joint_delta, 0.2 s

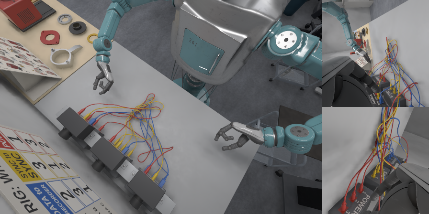R joints 20 61 -27 106 88 -23 -114, 555 -298 110, 91 -3 -42, -4 99 -14, 12, tips 15 28 124, 15 66 126, 6 43 73. L joints 62 97 -66 124 140 -35 -130, 433 298 229, 74 -22 -64, 29 96 0, 15, tips 15 -26 125, 15 -68 125, 6 -44 74. Torso joints 265. Base. Camera 658 155 809, -31 -20 -93, -63 78 4

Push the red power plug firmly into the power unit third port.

R415597544595497556563499t500500500i500500500m500500501 L500500500500499500501499t500500500i500500500m500500500 B500500500
